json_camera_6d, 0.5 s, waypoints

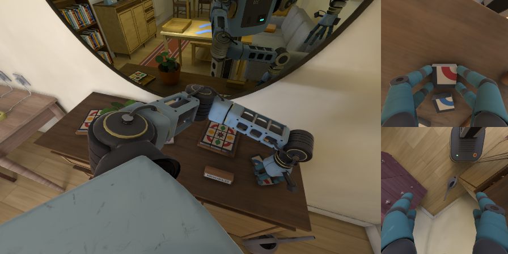R 426 358 166, 0 64 77, -53 -65 54, 112, tips 19 -66 131, 19 66 131, -19 66 131, -19 -66 131. L 294 192 574, 0 64 77, -100 6 -5, 42, tips 19 29 131, 19 -30 131, -19 -29 131, -19 29 131. Base. Head 58 50. Camera 589, 0 -64 -77
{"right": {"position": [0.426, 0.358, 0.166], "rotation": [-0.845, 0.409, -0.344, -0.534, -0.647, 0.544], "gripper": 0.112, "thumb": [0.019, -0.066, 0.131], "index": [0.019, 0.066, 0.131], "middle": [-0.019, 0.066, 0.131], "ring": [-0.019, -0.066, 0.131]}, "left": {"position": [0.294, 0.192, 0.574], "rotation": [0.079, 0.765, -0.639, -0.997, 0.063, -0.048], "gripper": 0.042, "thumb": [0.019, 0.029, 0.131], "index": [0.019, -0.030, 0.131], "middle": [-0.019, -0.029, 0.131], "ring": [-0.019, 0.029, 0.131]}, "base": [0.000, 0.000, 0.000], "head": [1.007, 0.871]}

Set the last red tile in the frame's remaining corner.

{"right": {"position": [0.425, 0.358, 0.166], "rotation": [-0.845, 0.409, -0.344, -0.534, -0.648, 0.543], "gripper": 0.112, "thumb": [0.019, -0.066, 0.131], "index": [0.019, 0.066, 0.131], "middle": [-0.019, 0.066, 0.131], "ring": [-0.019, -0.066, 0.131]}, "left": {"position": [0.213, 0.062, 0.484], "rotation": [0.588, 0.622, -0.517, -0.809, 0.450, -0.378], "gripper": 0.027, "thumb": [0.019, 0.018, 0.129], "index": [0.019, -0.013, 0.127], "middle": [-0.019, -0.013, 0.127], "ring": [-0.019, 0.013, 0.127]}, "base": [0.000, 0.000, 0.000], "head": [1.004, 0.871]}
